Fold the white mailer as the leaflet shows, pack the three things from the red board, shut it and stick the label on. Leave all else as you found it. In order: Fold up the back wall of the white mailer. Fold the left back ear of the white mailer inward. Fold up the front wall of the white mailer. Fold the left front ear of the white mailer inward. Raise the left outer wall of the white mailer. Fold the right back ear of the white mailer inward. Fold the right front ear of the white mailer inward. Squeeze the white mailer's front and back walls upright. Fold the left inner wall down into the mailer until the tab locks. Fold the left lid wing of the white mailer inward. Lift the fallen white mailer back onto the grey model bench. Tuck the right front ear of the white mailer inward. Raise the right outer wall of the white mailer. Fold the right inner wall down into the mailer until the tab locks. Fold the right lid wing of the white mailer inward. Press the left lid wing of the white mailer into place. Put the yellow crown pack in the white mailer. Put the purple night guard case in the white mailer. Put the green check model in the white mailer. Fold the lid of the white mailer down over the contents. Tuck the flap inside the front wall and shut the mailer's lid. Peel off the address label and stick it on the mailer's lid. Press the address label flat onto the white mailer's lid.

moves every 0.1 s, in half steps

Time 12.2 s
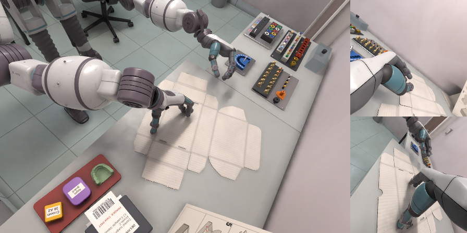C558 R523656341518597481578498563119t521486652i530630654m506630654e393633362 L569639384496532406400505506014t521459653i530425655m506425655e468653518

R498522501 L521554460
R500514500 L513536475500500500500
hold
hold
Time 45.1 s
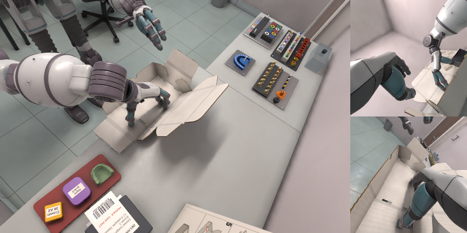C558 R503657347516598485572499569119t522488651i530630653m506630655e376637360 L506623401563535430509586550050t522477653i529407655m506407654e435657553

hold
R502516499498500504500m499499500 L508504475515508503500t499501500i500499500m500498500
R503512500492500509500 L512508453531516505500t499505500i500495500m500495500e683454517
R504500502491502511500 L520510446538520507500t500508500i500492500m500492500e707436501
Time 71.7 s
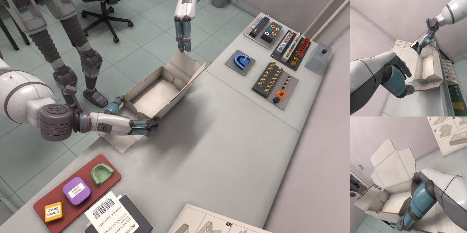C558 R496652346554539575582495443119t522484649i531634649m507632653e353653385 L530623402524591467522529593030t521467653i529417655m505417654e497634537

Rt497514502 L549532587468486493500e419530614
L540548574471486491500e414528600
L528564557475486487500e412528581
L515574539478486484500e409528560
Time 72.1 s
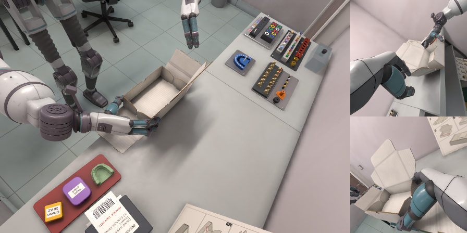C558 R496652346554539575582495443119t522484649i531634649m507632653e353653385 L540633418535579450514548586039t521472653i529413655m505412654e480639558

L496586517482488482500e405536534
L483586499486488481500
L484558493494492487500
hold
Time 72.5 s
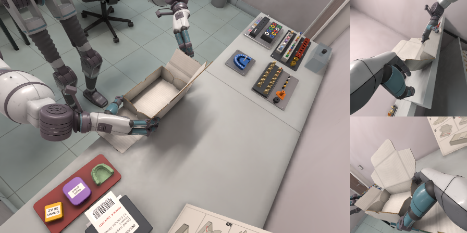C558 R496652346554539575582495443119t522484649i531634649m507632653e353653385 L538646418546571446514554583039t521472653i529413655m505412654e463646563

hold
hold
hold
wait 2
Rt498514502i499486504m499489502 L502498499
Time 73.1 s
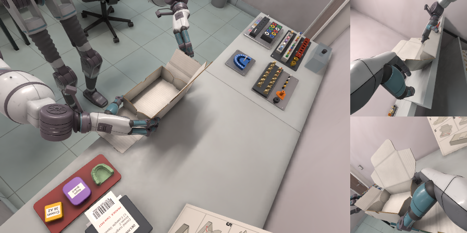C558 R496652346554539575582495443119t522484649i531634649m507632653e353653385 L538646418546571447514554583039t521472653i529413655m505412654e463646563

hold
hold
hold
Rt498509502i500490504m499492502 L493490482489512509500
Rt498506501i500492503m499493501 L487480466479526515500e547478502
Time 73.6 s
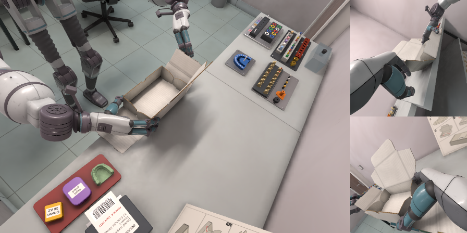C558 R495652346554539575582495443119t522484649i530635649m506632653e353653385 L537645417543570443516556581039t521472653i529413655m505412654e466645563

Rt498504500i500494502m499495500 L490478458482532518500e546488471
Rt499503500i500495502m499497500 L490484443499538517500e568486444
Rt499503500 L492486441511536509500
Rt499502500i500496501 L497494466511522504500
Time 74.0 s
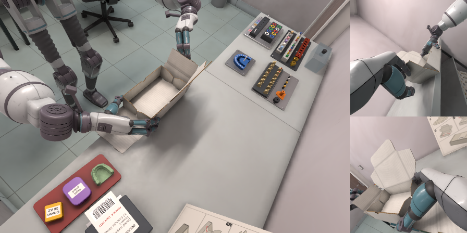C558 R496652346554539575582495443119t522482648i531636649m506632652e353652385 L534641405520571433529561574039t521472653i529413655m505412654e479641555

Rm500498500
Rm500499500
Rt498503501i499496502m500498501
hold
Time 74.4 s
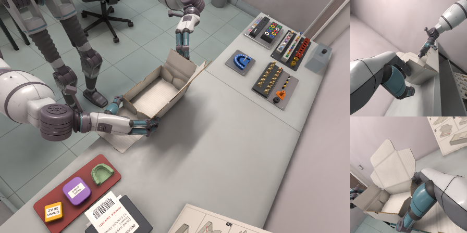C558 R496652346554539575582495443119t522482648i531635649m506632652e353653385 L534642405517573434531560574039t521472653i529413655m505412654e481640553

hold
R500500497
L500500500i501500500
hold
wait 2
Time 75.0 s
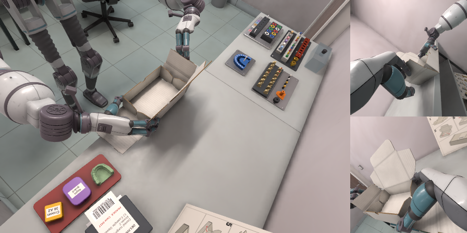C558 R496652346554539575582495443119t522481648i530635650m506632653e353652385 L534642404517573434531560574039t521472653i530413655m505412654e481640553

L498498476518514500500i499499500
L495498451535528501500e576476416
R502500499 L499494438535532510500e572478388
L492502438524530522500
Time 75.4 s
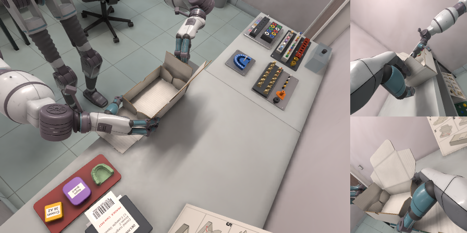C558 R496652346554539575582495443119t522481648i530635650m506632653e353653385 L532642397505584446541548578039t521472653i529413655m505412654e492637540

L488498452516520515500
L484508466512510505500
L483518477515504495500i501496501
L485528479518504490500
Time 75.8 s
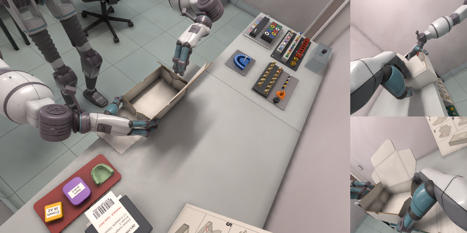C558 R495652345554539574582495443119t521481648i529636649m506632653e353652385 L530642390495589455546542578037t521472653i529417653m505412654e499633528

L482534476522506486500i502492502
L481532472525506483500t500498500i501497501m500501500
L480538467527504482500t500495500i501502501m500505500
R504500502 L485528468527504482500t501494499i500505499m501502500
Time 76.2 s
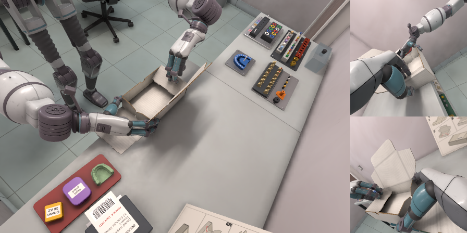C558 R495652345554539574582495443119t522481648i530636649m506632653e353653385 L526647385503595469553525581037t521470653i530412655m505413654e504629521

L495522475525506483500t501495498m501502499
L504518486523508483500t500497499
L509514495519506486500t500497500i500503500m500502500
L509510498516504488500
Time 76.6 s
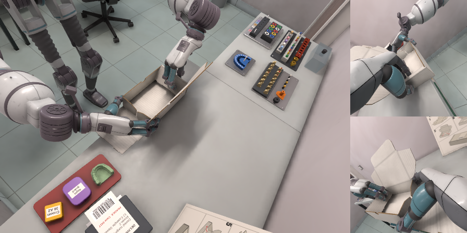C558 R496652346554539575582495443119t522481648i530636649m506632653e353653385 L526651382512598485558505581030t522465652i530415654m506415654e509624513

L507506499512502490500t500498500
L510504502509502492500t500498500i500503500m500501500
L508504503509500498500m500501500
L507506502510500502500t500498500i500504500m500502500
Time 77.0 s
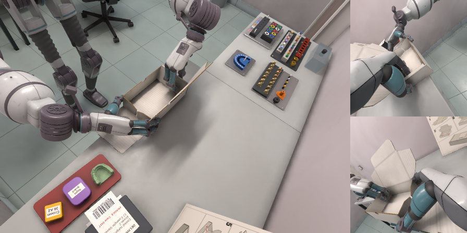C558 R496652346554539574582495443119t522481648i530636649m506632653e353653385 L528652383517598492560496580026t522462652i530416654m506417654e511622510

hold
Lt500497499i499504499m500502500
L501506502t500496499i499505499m500503500
L501508502t500496499i500505499
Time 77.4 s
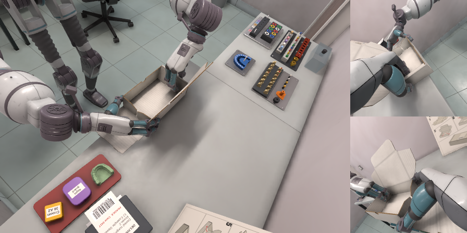C558 R496652346554539574582495443119t522481648i530636649m506632653e353653385 L528652383516599495560494580020t522459652i530419654m506419654e511621509

Lt500496499i500505499m500502499
Lt500496499i500505499m500502499
Lt500496499i500505499m500502499
Lt500495499i500505499m500502500
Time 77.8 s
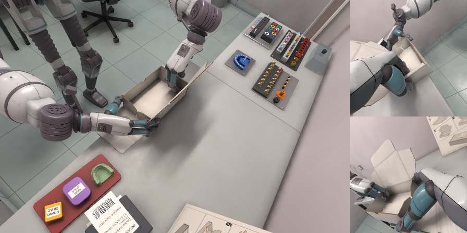C558 R496652346554539574582495443119t522481648i530636649m506632653e353653385 L528653383516599495560495580013t522456651i530423654m506422653e511621509

Lt500495499i500505499m500502500
Lt501494499i500505499m500503500
Rt499501500i500498501m500499500 Lt501493498i500506498
Rt500499500i500501500m500501500 Lt501492498i500507498m500503499
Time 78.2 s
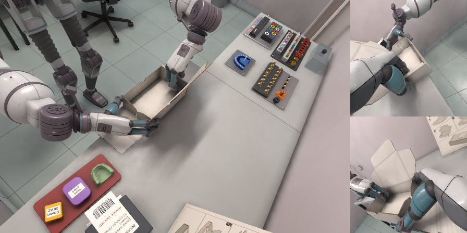C558 R496652346554539574582495443119t522481648i530636649m506632653e353653385 L529653383516599495560494580008t522453651i530425653m506424653e511621509

Lt501491497i499507498m500503499
Rt500499499i500500499m500501499 Lt501491497i499507498m500503499
Ri500500499m500501499 Lt501490497i500507498m500503499
Rt500499499i500501499m500502499 Lt501489496i500508497m500503499
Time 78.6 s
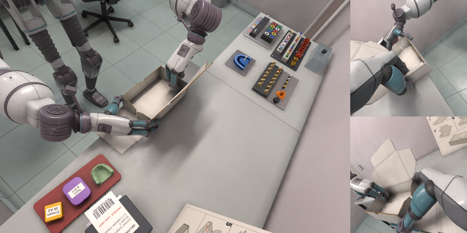C558 R496652346554539575582495443119t522479647i530638648m506634652e353653385 L529653383516599495560494580006t522452651i530427653m506426653e511621509

Rt500495497i500506496m500506496 Lt501488496i500509497m500504499
Rt502491494i500510493m500511492 Lt501487496i500510497
Rt501491494i501510492 Lm500504499
Rt499496497i501508494m500506496 Lt502485495i499511497m500505499
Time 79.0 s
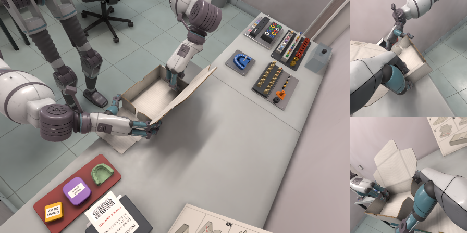C558 R496652346554539575582495443119t523470642i530647641m506644645e353652385 L528653383516599495560495580005t522451651i530427653m506426653e511621509

Rt498500500 Lt502484494i499512496m500506498
Lt502482493i499513495m500507497
R490498485
R474496464i500502499 Lt502481492i500514495
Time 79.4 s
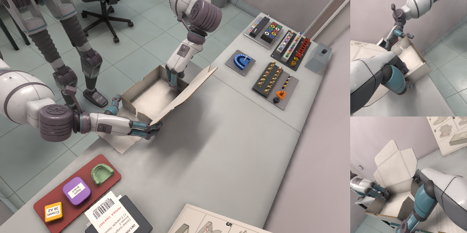C558 R495652345554539575582495443119t521470642i530651638m506646644e353652384 L528653383516599495560495580004t522451651i529427653m506427653e511621509

R458492457t500503502i500497502m500497502
R450490466i500495504 L500502500
R441488493m500498502
R430484520i500496504
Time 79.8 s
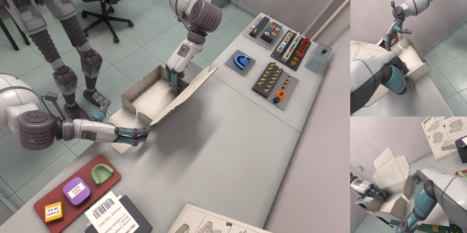C558 R485650338554539574582495443119t521473644i530648641m506643646e346650382 L529653383516599495560495580004t522451651i530427653m506427653e511621509

R445474555499508496500t501504503i500494505m500496503
R477454586495518485500t501507505i500491506m500493505
R506448608496522483500t500508505i500489507m500490506 L502502499
R520450615498522483500t500508505i500489507m500489506e489534625 L504502499
